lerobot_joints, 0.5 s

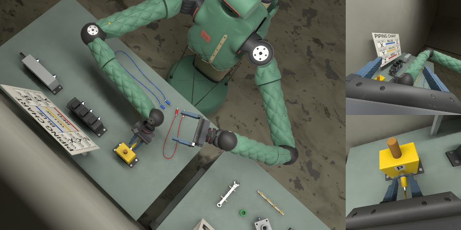R joints 94 25 -98 107 -133 81 92, 837 39 60, 69 -4 -72, -6 -100 0, 29. L joints 58 56 -30 122 -71 42 -17, 695 172 380, 36 -93 -7, -93 -36 -3, 110. Torso joints 578. Camera 1049 239 1634, -28 -9 -95, -62 77 11
{"right_j1.pos": 94.0, "right_j2.pos": 25.2, "right_j3.pos": -98.1, "right_j4.pos": 107.2, "right_j5.pos": -133.2, "right_j6.pos": 81.3, "right_j7.pos": 91.6, "right_grip.pos": 27, "left_j1.pos": 58.1, "left_j2.pos": 55.8, "left_j3.pos": -30.3, "left_j4.pos": 121.7, "left_j5.pos": -71.1, "left_j6.pos": 41.7, "left_j7.pos": -16.5, "left_grip.pos": 100, "t1.pos": 577.8}

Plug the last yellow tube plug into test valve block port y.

{"right_j1.pos": 95.1, "right_j2.pos": 26.3, "right_j3.pos": -97.2, "right_j4.pos": 109.9, "right_j5.pos": -132.2, "right_j6.pos": 83.0, "right_j7.pos": 92.0, "right_grip.pos": 28, "left_j1.pos": 58.1, "left_j2.pos": 55.8, "left_j3.pos": -30.3, "left_j4.pos": 121.8, "left_j5.pos": -71.2, "left_j6.pos": 41.6, "left_j7.pos": -16.4, "left_grip.pos": 100, "t1.pos": 577.8}
